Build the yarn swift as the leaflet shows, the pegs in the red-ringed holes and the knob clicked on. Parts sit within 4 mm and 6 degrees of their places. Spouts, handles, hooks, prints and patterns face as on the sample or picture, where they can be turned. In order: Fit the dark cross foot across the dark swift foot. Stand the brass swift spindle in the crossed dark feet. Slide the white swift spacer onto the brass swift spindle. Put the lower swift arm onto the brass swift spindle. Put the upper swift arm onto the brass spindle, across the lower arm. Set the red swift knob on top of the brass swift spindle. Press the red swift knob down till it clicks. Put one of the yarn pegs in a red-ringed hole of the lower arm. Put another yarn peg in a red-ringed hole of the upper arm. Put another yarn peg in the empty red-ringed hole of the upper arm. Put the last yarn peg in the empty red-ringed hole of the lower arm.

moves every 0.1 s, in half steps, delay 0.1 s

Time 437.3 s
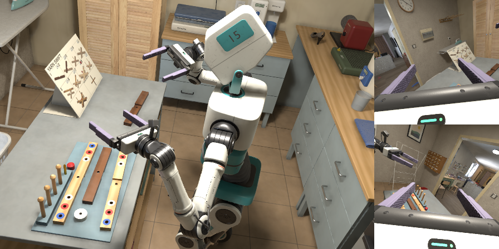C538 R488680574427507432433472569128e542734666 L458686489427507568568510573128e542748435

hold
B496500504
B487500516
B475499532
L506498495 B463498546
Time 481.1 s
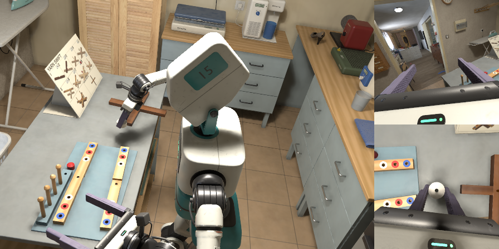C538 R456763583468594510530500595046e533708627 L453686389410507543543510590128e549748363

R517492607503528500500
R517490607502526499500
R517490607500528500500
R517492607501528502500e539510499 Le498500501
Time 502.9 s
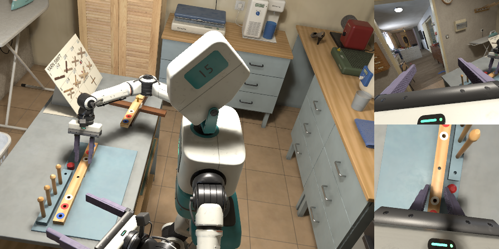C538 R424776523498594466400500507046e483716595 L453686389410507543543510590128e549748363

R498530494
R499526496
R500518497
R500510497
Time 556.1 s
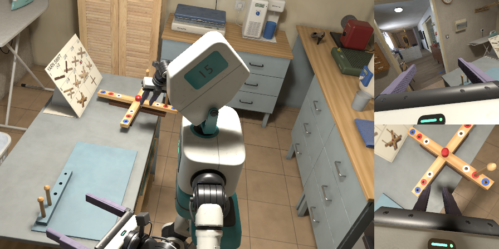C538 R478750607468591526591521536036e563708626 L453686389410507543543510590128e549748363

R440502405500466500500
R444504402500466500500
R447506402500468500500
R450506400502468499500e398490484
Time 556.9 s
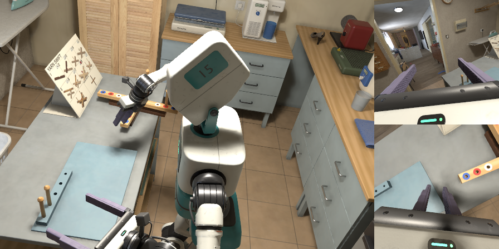C538 R454752564459591511562519576036e517704622 L453686389410507543543510590128e549748363

R459510398507470500500
R461508397510470500500
R462508399510472500500
R462510399512472499500e422488416
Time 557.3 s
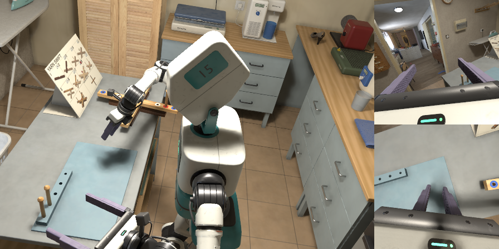C538 R444754542458591507543513589036e494704608 L453686389410507542543510590128e549748363

R462510399512472499500
R462508399513472500500
R462510399510472500500
R464510397507470500500
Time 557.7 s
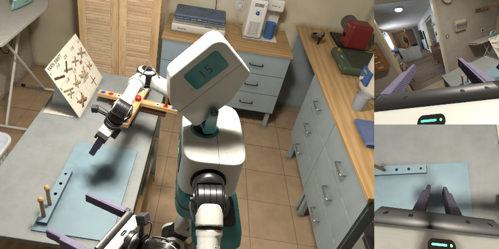C538 R436757519458591507523503597036e478702588 L453686389410507542543510590128e549748363

R462510396503468500500
R461510394500468503500
R460512395498466504500
R459514398497466502500
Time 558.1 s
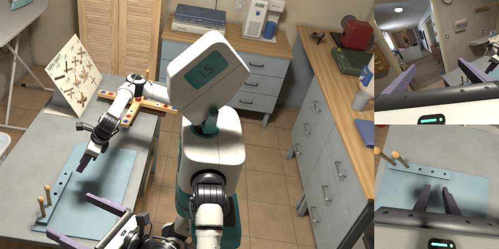C538 R428759496458591501500499600036e470703569 L453686389410507542543510590128e549748363

R458516404498472501500
R458520414498478501500
R461522434498486501500
R465524456
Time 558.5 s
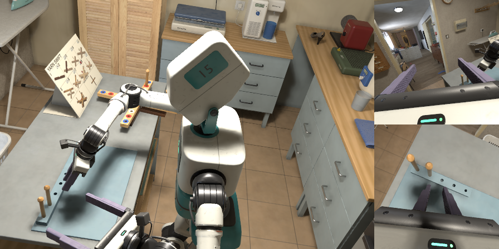C538 R419763475458590492479499598036e468705553 L453686389410507542543510590128e549748363

R475520476
R484514492
R492508499
R496502501498500501500
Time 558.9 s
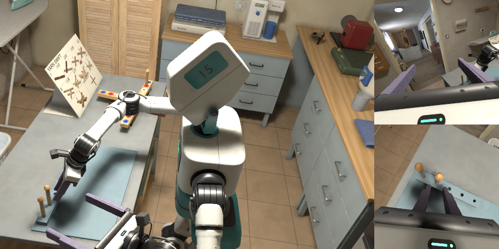C538 R413767469458590491477499597036e468708545 L453686389410507543543510590128e549748363

hold
hold
R494506499
R488514497
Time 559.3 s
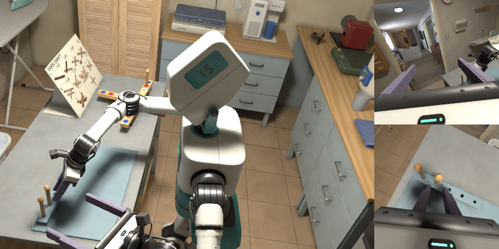C538 R413768469458590490477500597036e468708546 L453686389410507543543510590128e549748363

R481524494
R477528492
R480524493
R485518496
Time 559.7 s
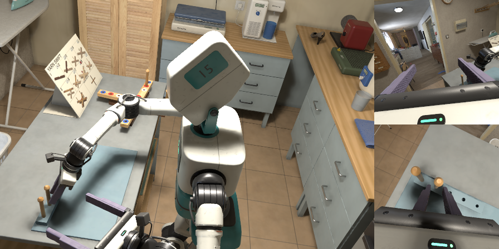C538 R409772468458590490477500597036e468711543 L453686389410507543543510590128e549748363

R489514498
R490510497
hold
R500502500
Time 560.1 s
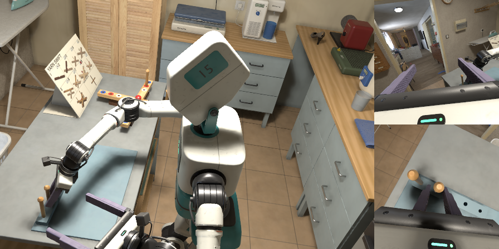C538 R406775467458590490477500597036e469712540 L453686389410507543543510590128e549748363

R500500500500500500464
hold
R500500500
hold
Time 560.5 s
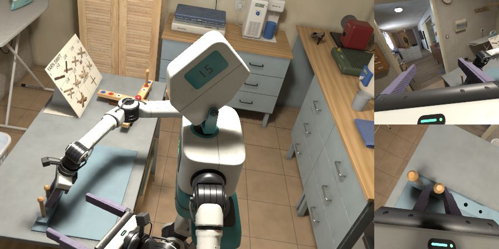C538 R406776467458590490477500597036e469712540 L453686389410507543543510590128e549748363

hold
hold
hold
hold
R500488500
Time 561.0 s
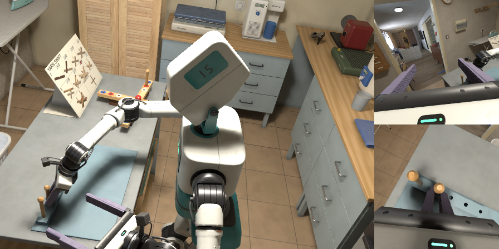C538 R406776467458590490477500597013e469712540 L453686389410507543543510590128e549748363

R501476502
R501462504
R501452512
R505448544500502500500
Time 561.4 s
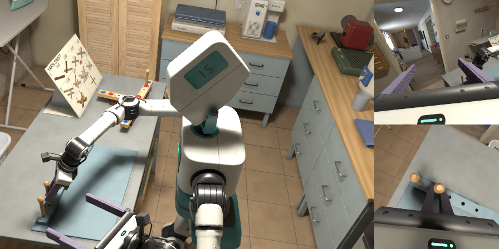C538 R406769467458590490477500597013e469710541 L453686389410507543543510590128e549748363

R509454576500506500500
R511468599500514500500
R510480607500518500500
R512488610502518499500e514488592
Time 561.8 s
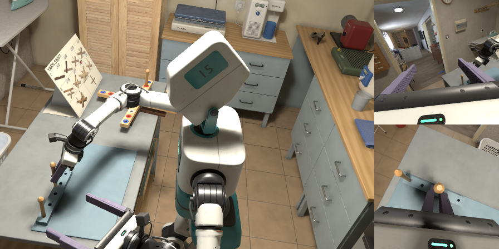C538 R408761485456589493484500599013e468705556 L453686389410507543543510590128e549748363

R514492612500520497500e518490588
R512494613500520497500e523496585
R512496613502520499500e529496583
R512498610502520499500
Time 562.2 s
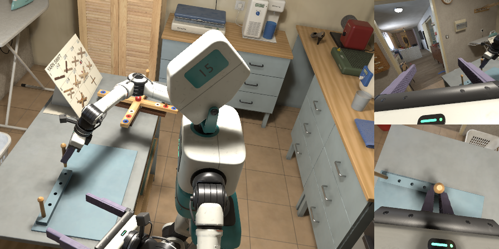C538 R411759510456590499498500600013e472704576 L453686389410507543543510590128e549748364

R512496610502520499500
R514494612502520499500
R514496612500520500500
R512496610500520500500
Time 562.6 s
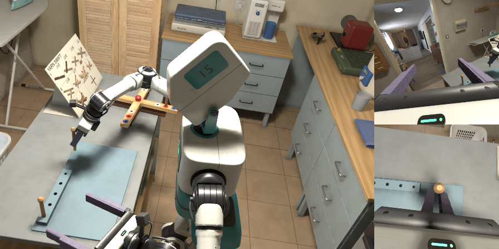C538 R414758534456590506513500599013e481703593 L453686389410507543543510590128e549748363

R512496610502520499500
R512496610502520499500
R514496612502520499500e553498551
R514496612500518500500e555498547
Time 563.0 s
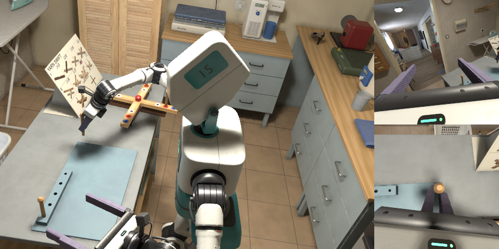C538 R417757559458590512528500596013e492704606 L453686389410507543543509590128e549748363

R512494610500518500500e558496544
R512496610500520500500
R512494610502520499500
R514496612502520499500
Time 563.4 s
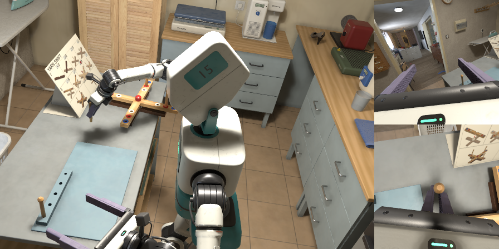C538 R420756584460590518542500591013e505704616 L453686389410507543543509590128e549748363

R514496612500520500500
R515496611500520500500
R514494609500520500500
R512494610503520500500
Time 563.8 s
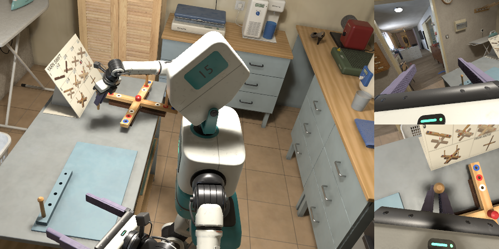C538 R423755608464590523555500583013e515705622 L453686389410507543543510590128e549748363

R512496610503518500500
R515498611500518500500e526494508
R514500609500520500500
R513502605501516502500
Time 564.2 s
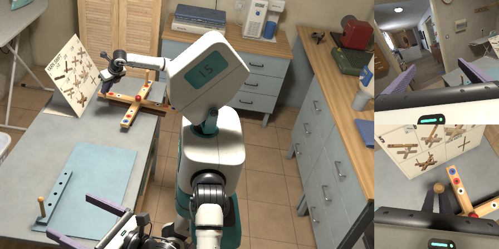C538 R426754633468590528567500575013e521705624 L453686389410507543543510590128e549748363

R512510596503512500500
R510518577503508500500
R506522555
R503522530
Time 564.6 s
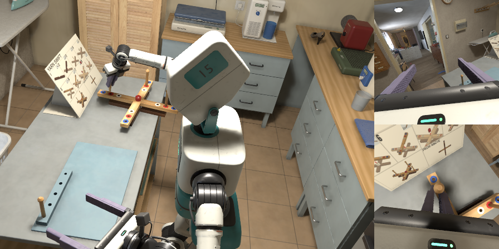C538 R429757652470590532572500569013e523706625 L453686389410507543543510590128e549748363

R500520510500500500500
hold
hold
R502500499
